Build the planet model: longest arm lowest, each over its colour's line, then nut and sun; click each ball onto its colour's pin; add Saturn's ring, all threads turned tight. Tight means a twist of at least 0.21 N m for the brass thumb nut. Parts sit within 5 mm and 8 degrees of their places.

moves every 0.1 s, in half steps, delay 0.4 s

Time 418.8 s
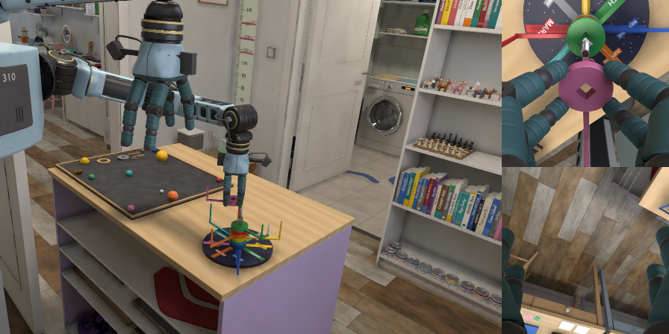C520 R465541405500600500533500595112t519434631i519566631m481566631r481434631e391503393 L498611497500600501501501400027t519522630i519479630m481477631r481523631e438559546

L534532502500500500500
L517548500
L503554500
L497550500
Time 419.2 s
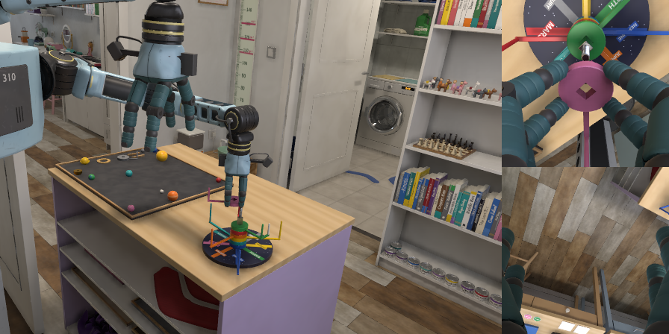C520 R465541405500600500533500595112t519434631i519566631m481566631r481434631e391503393 L500612498500600501501501400027t519522630i519479630m481477631r481523631e439558542

L494546500
L496542499
L497528500
hold
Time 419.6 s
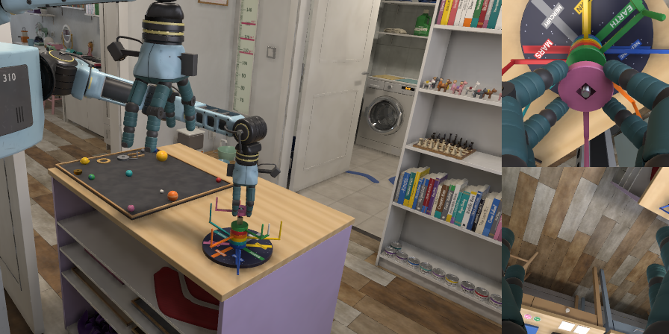C520 R465541405500600500533500595112t519434631i519566631m481566631r481434631e391503393 L504621498499600501501501400027t519522630i519479630m481477631r481523631e440561539

L497502500
hold
hold
Lt499493498i501512496m501513496r501486496
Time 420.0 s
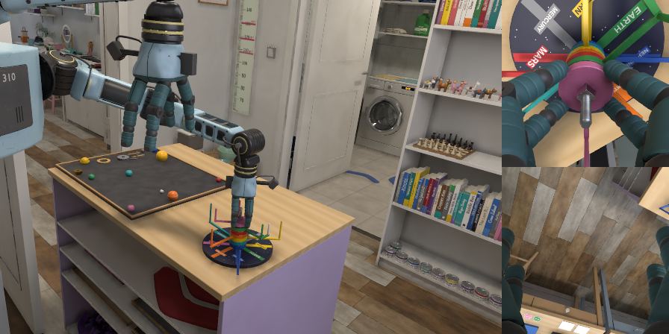C520 R465541405500600500533500595112t519434631i519566631m481566631r481434631e391503393 L504628498499600501501501400027t519522630i519479630m481477631r481523631e439563538

Lt500498499i500504499m500504499r500495499
Lt500501500i500499500m500499500r500501500
Lt500503500i500497500m500497500r500503500
Lt500505500i500495500m500495500r500505500
Lt500508500i500492500m500493500r500507500
Lr500506500
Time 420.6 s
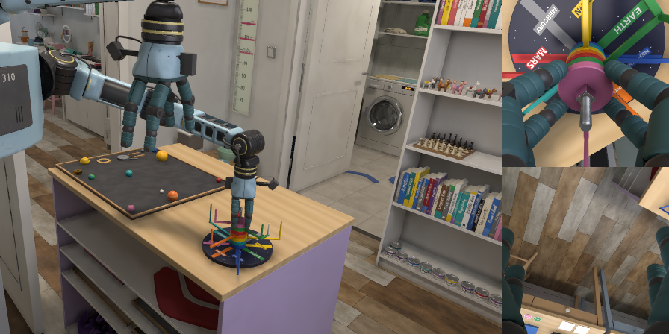C520 R465541405500600500533500595112t519434631i519566631m481566631r481434631e391503393 L504628498500600501501501400029t519523630i519477631m481476631r481524631e439563538

Lr500503500
L496490499t500501500
L496456499t500500501
L494418503
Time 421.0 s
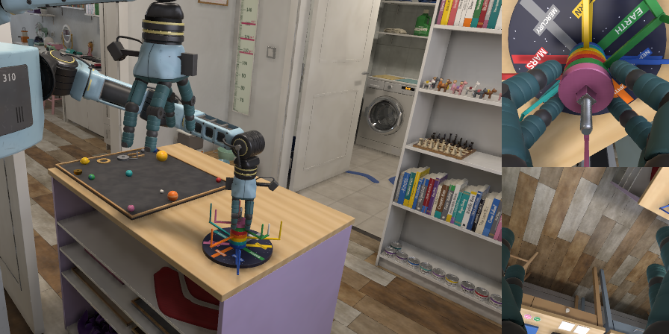C520 R465541405500600500533500595112t519434631i519566631m481566631r481434631e391503393 L504628498500600501501501400043t519530630i519471631m481470631r481531631e439563538

L480400520
L464404543
L439436574
L419468600
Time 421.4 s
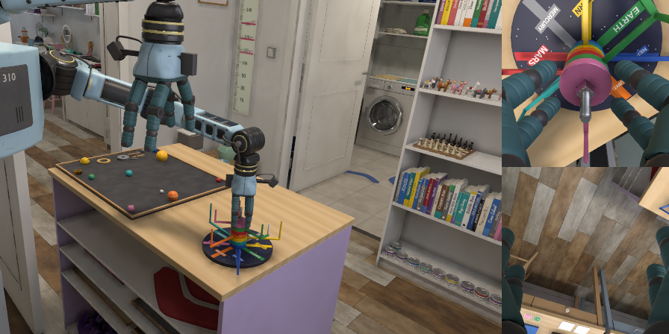C520 R465541405500600500533500595112t519434631i519566631m481566631r481434631e391503393 L504621498500600501501501400046t519531631i519469631m481469631r481531631e439561540

L407494616500502503500
L402504620
L404510618
L404512618
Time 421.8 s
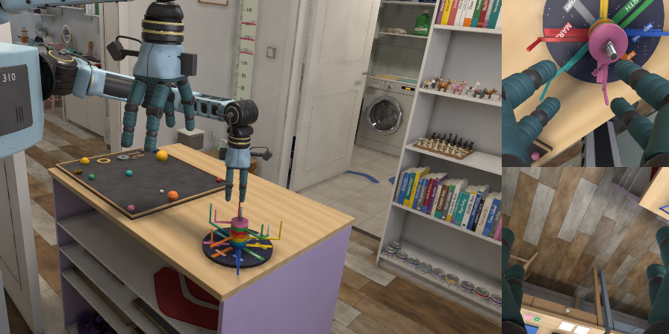C520 R465541405500600500533500595112t519434631i519566631m481566631r481434631e391503393 L495609509501600501501501400046t519531631i519469631m481469631r481531631e434557556

L404514616
L402516617500500503500
L402518617
L404518618
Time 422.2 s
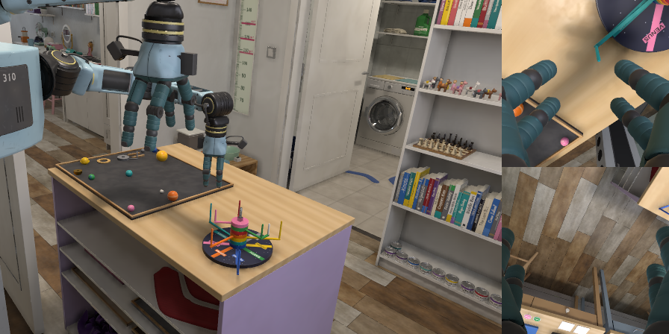C520 R465541405500600500533500595112t519434631i519566631m481566631r481434631e391503393 L478610531501600500500500400046t519531631i519469631m481469631r481531631e417551577

L404520618
L405520617e404432512
L405520617499502501500e410442504
L407518616e417450497
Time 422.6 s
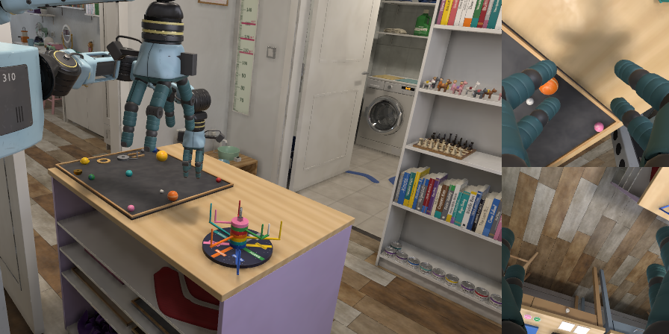C520 R465541405500600500533500595112t519434631i519566631m481566631r481434631e391503393 L459614555500600500500500400046t519531631i519469631m481469631r481531631e396538588

L405520614e424458492
L405520614
L407520616
L407518616
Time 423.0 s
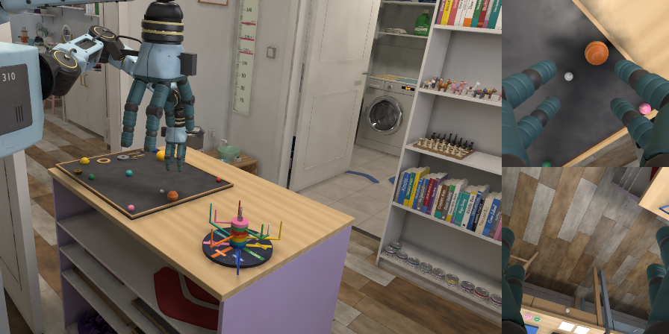C520 R465541405500600500533500595112t519434631i519566631m481566631r481434631e391503393 L443618576500600499498499400046t519531631i519469631m481469631r481531631e379526589

L407518616e452496492
L407520616e458508495
L405520614501502501500e460518498
L405520614
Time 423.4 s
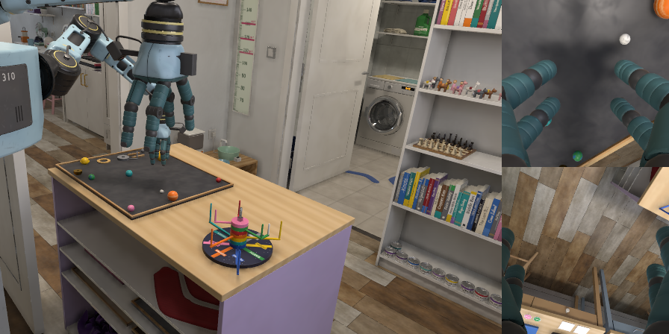C520 R465541405500600500533500595112t519434631i519566631m481566631r481434631e391503393 L428622595500600499499499400046t519531631i519469631m481469631r481531631e367520587

L407518616
L407518616
L407518616503502500500
L408518614
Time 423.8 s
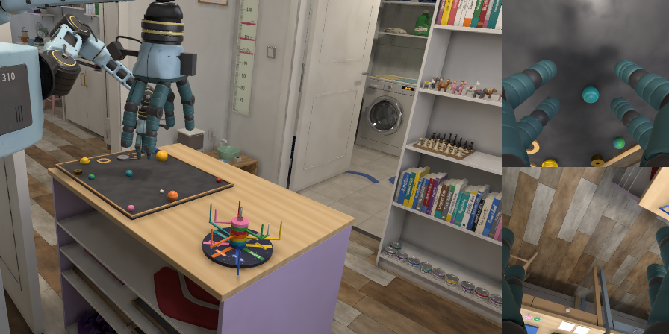C520 R465541405500600500533500595112t519434631i519566631m481566631r481434631e391503393 L409626619500600499498499400046t519531631i519469631m481469631r481531631e359523586

L408516614e499572510
L414514608e514576511
L441508574
L472502534
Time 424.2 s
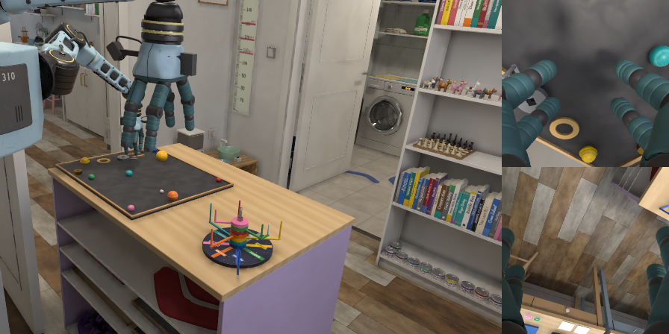C520 R465541405500600500533500595112t519434631i519566631m481566631r481434631e391503393 L395630638500600499497499400046t519531631i519469631m481469631r481531631e356531588

hold
hold
hold
hold
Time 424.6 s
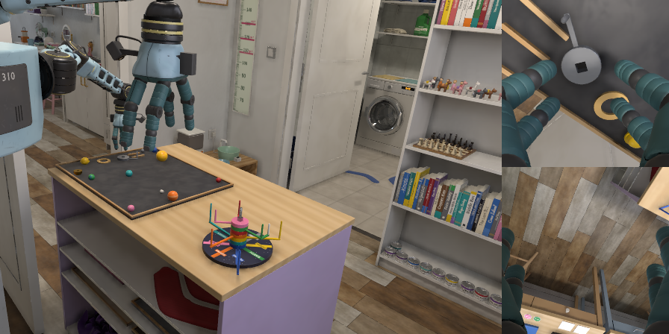C520 R465541405500600500533500595112t519434631i519566631m481566631r481434631e391504393 L383632653500600499497499400046t519531631i519469631m481469631r481531631e358541589

hold
L500528500
L499556499
L500568500e517566500
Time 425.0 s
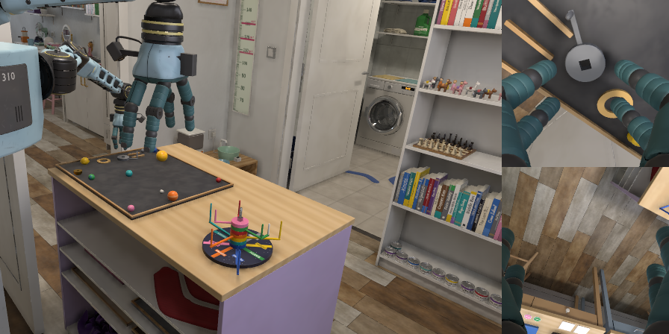C520 R465541405500600500533500595112t519434631i519566631m481566631r481434631e391504393 L383632653500600500497500400046t519531631i519469631m481469631r481531631e358541589

L499560499e511566497
L499544499e507556496
L497526497
L497512497500498500500
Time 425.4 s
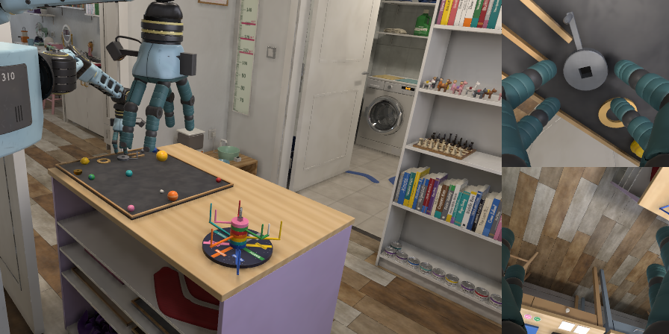C520 R465541405500600500533500595112t519434631i519566631m481566631r481434631e391504393 L383640653500600500497500400046t519531631i519469631m481469631r481531631e361548589

Lt500494500i500505500m500505500r500495500
Lt500489500i500511500m500512500r500489500
Lr500489500
Lt500498500i500502500m500502500r500498500
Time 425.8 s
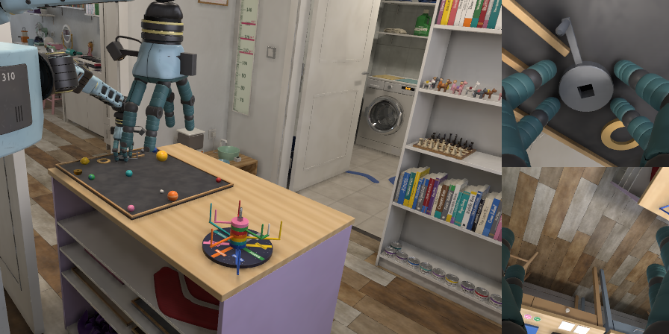C520 R465541404500600500533500595112t519434631i519566631m481566631r481434631e391504393 L383645653500600500497500400045t519530631i519469631m481468631r481531631e361555589

Lt500495498i500508498m500508498r500492498
Lt500491497i500514496m500515496r500486496
L497502500t500489497i500516495m500517495r500483495
L497478500r500484495e483488497
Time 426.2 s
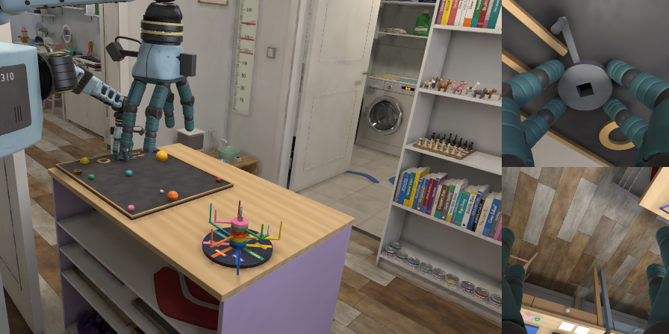C520 R465541404500600500533500595112t519434631i519566631m481566631r481434631e392504394 L383645653500600500498500400033t519524631i519475631m481475631r481524631e362555589

L497446500e470472499
L497420500e466454498
L497414497e470448496
L499440496e484464499
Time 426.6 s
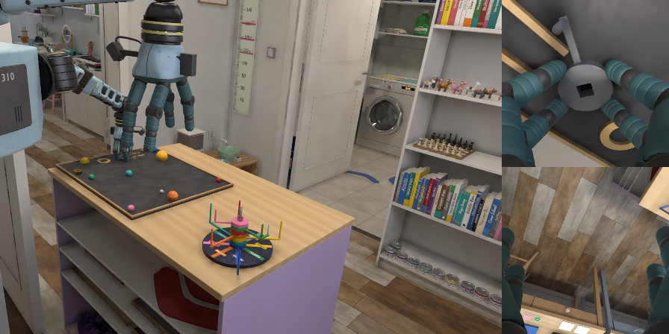C520 R465541405500600500533500595112t519434631i519566631m481566631r481434631e392504394 L383644653500600500498500400029t519523630i519478630m481477630r481522630e361555588

L497470497e496484501
hold
L500498500
hold
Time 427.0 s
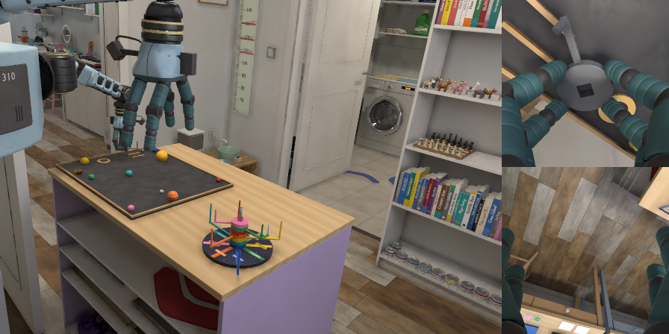C520 R465541404500600500533500595112t519434631i519566631m481566631r481434631e391504393 L383631653500600500498500400029t519522630i519478630m481477630r481522630e355546588

hold
hold
hold
B501500500
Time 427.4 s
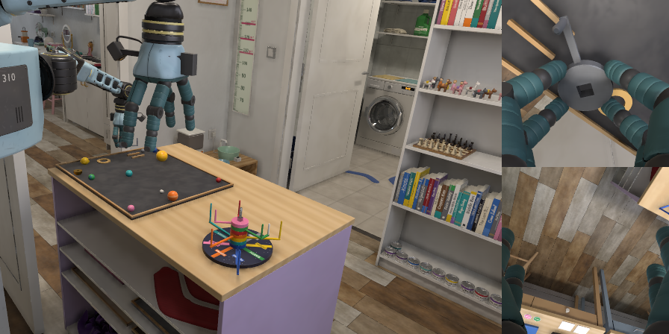C520 R465541405500600500533500595112t519434631i519566631m481566631r481434631e392504394 L383631653500600500498500400029t519522630i519478630m481477630r481522630e355546588

B508496500
B521489500
B535482500
B544478500
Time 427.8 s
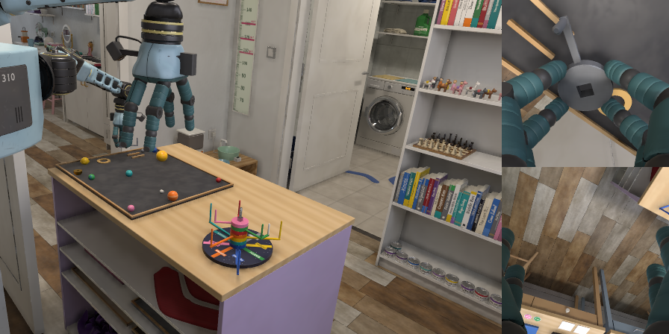C520 R465541405500600500533500595112t519434631i519566631m481566631r481434631e392504394 L383631653500600500498500400029t519522630i519478630m481477630r481522630e355546588

B546477500
B542480500
B532485500
B517491500
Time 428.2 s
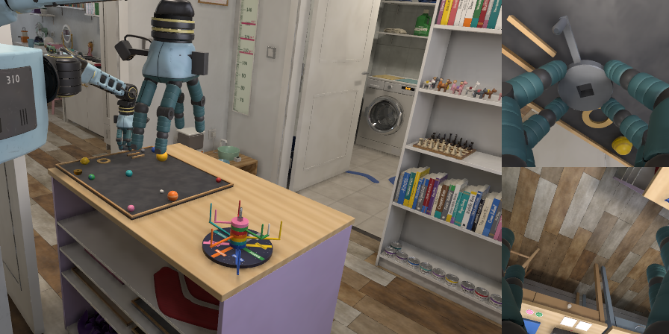C520 R478541391500600500533500595112t519434631i519566631m481566631r481434631e402504383 L396630640500600500498500400029t519522630i519478630m481477630r481522630e365545577

hold
hold
hold
hold
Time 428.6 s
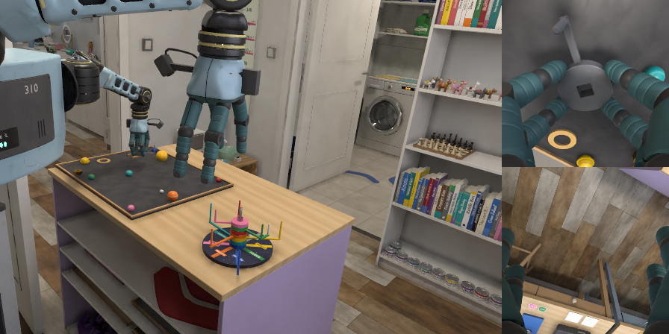C520 R488542382499600500533500595112t519434631i519566631m481566631r481434631e413503372 L406630630499600500498500400029t519522630i519478630m481477630r481522630e377546566

hold
hold
hold
hold
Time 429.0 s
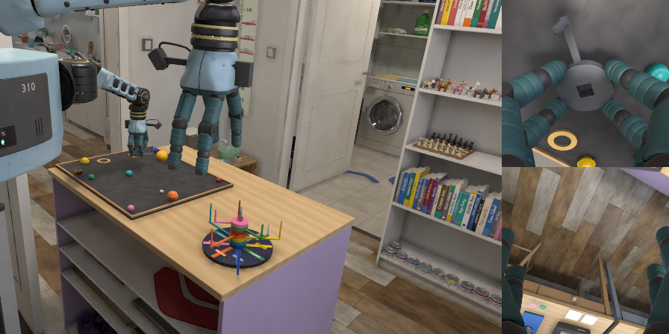C520 R486541383500600500533500595112t519434631i519566631m481566631r481434631e413504372 L404631631500600500498500400029t519522630i519478630m481477630r481522630e376546566

hold
hold
hold
hold
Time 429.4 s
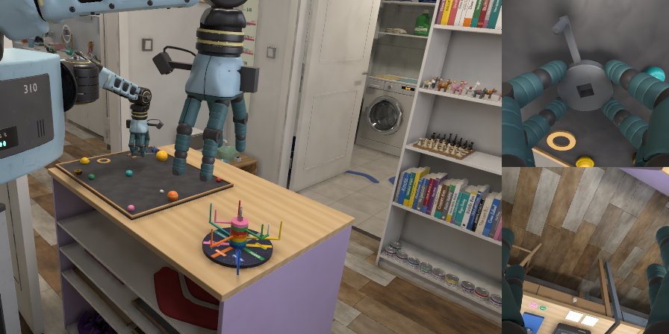C520 R486541383500600500533500595112t519434631i519566631m481566631r481434631e413504372 L404631631500600500498500400029t519522630i519478630m481477630r481522630e376546566

L538492467500496500500
L576484437500490500500
L602478413500486500500
L606476405499486499500e506460500
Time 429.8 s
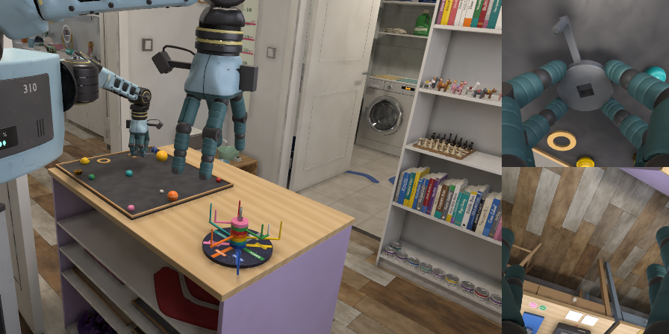C520 R487541383500600500533500595112t519434631i519566631m481566631r481434631e413504372 L405631631500600500498500400029t519522630i519478630m481477630r481522630e376546566

L606476403499486499500e513468501
L604476400499486499500e521472504
L599476398499486499500e524476504
L595474394499486499500e528480505
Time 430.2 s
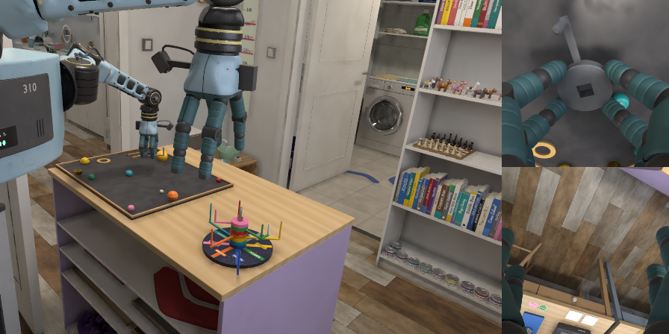C520 R487541383500600500533500595112t519434631i519566631m481566631r481434631e413504372 L421628618500600500505500400029t519522630i519478630m481477630r481522630e376538566

L592474391499486499500e533488507
L591474390499486499500e538488507
L589474389499486499500e545494508
L585474384499486499500e548500508
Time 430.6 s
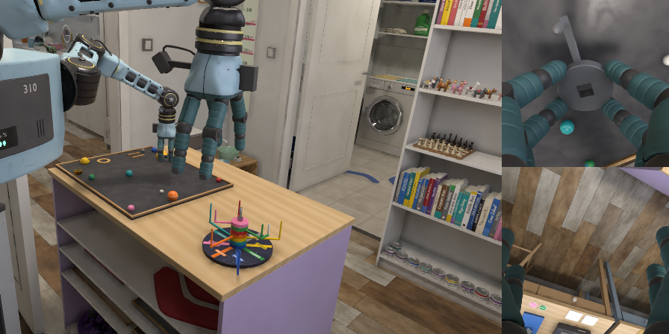C520 R487541383500600500533500595112t519434631i519566631m481566631r481434631e413504372 L439623600500600500513500401029t519522630i519478630m481477630r481522630e380533566

L581474383499486499500e551508508
L578474383499486499500e557514508
L575474380499486499500e564520506
L574476379499488499500
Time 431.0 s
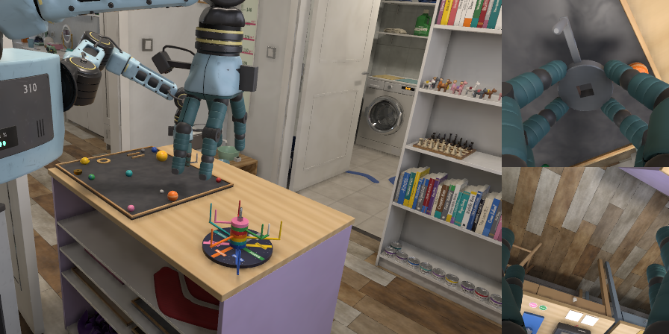C520 R487541383500600500533500595112t519434631i519566631m481566631r481434631e413504372 L456619580500600500522500403029t519522630i519478630m481477630r481522630e387531568

L571476376499488499500t499492498i501514496m501515495r501484495
L566478375500488500500
L562478373500486500500
L561480372499486499500
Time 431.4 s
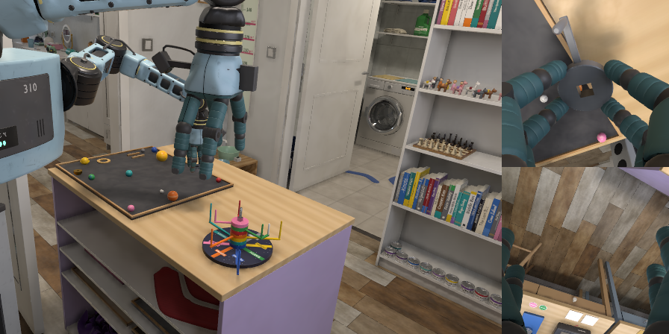C520 R487541383500600500533500595112t519434631i519566631m481566631r481434631e413504372 L472614555500600500531500405029t519522630i519478630m481477630r481522630e398534569

L558480369499488499500
L557482368499488499500
L552486366499488499500
L551492368499488499500
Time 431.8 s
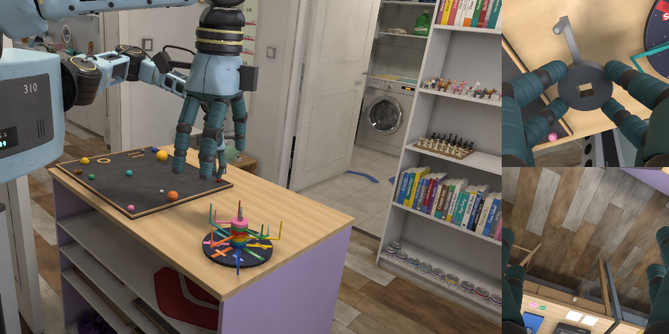C520 R487541383500600500533500595112t519434631i519566631m481566631r481434631e413504372 L483611535500600500538500408029t519523630i519478630m481477630r481522630e415539567

L548506368499488499500
L541518378499488499500e588530430
L526516416
L511508460
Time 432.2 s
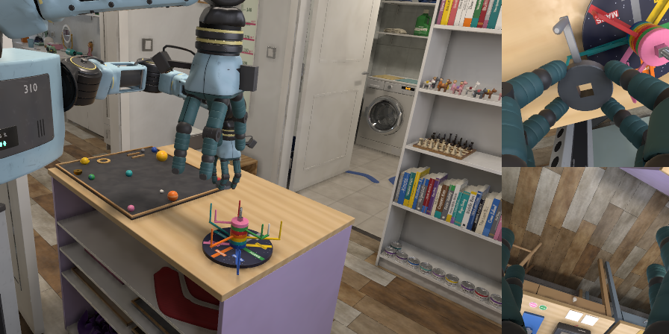C520 R487541383500600500533500595112t519434631i519566631m481566631r481434631e413504372 L493608511500600500545500411029t519523630i519478630m481477630r481522630e433546559

hold
hold
L496498501
hold
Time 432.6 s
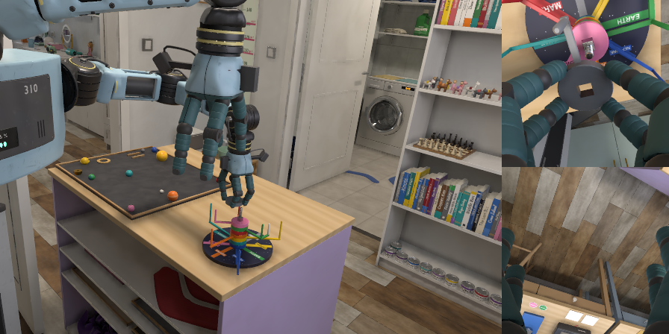C520 R487541383500600500533500595112t519434631i519566631m481566631r481434631e413504372 L499611494500600499550500413029t519523630i519478630m481477630r481522630e445550549

hold
L516506510501500499500
L531514519
L527528518
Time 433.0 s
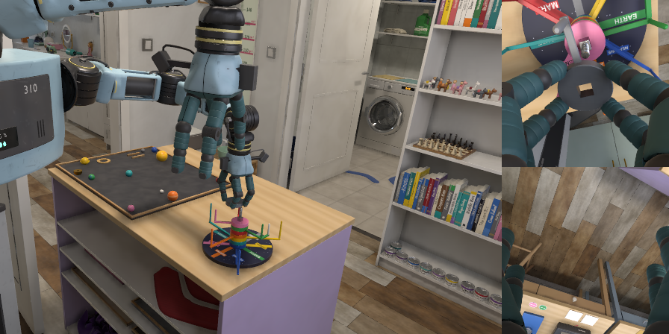C520 R487541383500600500533500595112t519434631i519566631m481566631r481434631e413504372 L499611495500600499550499413029t519523630i519478630m481477630r481522630e445550550

L514540508
L501548501
L499548499
L496540499500504497500
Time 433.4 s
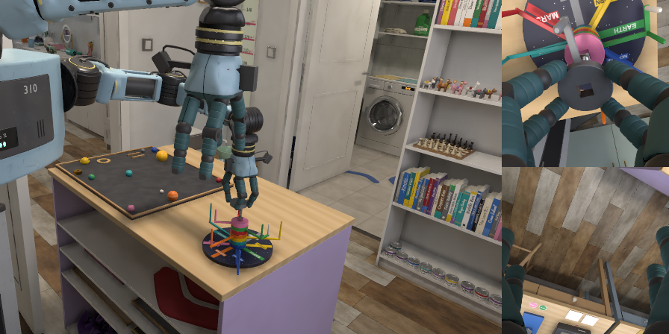C520 R487541383500600500533500595112t519434631i519566631m481566631r481434631e413504372 L503614497501600499550499413029t519523630i519478630m481477630r481522630e446551548

L496530499500508497500
L497518500501508499500
hold
hold
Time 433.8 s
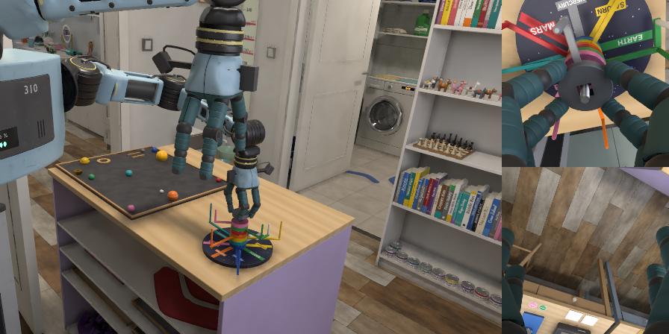C520 R487541383500600500533500595112t519434631i519566631m481566631r481434631e413504372 L504623497501600499549499413029t519523630i519478630m481477630r481522630e446554547

hold
hold
Lt500494499i501511497m501512497r501488496
Lt500498500i500504499m500504499r500496499
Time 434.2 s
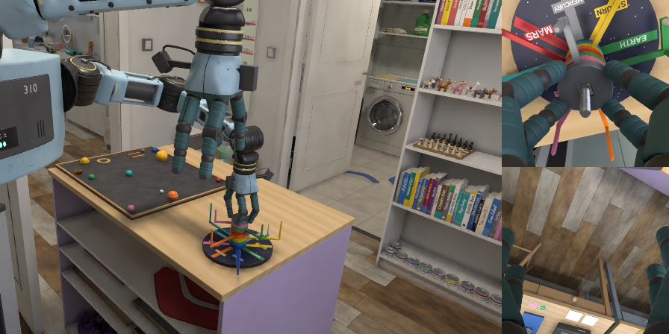C520 R487541383500600500533500595112t519434631i519566631m481566631r481434631e413504372 L504625497501600500546499411029t519523630i519478630m481477630r481522630e446554547

Lt500501500i500499500m500499500r500501500
Lt500503500i500497500m500497500r500503500
Lt500505500i500495500m500495500r500505500
Lt500507500i500493500m500493500r500507500
Lr500507500
Li500496501m500497501r500504501
L496492499
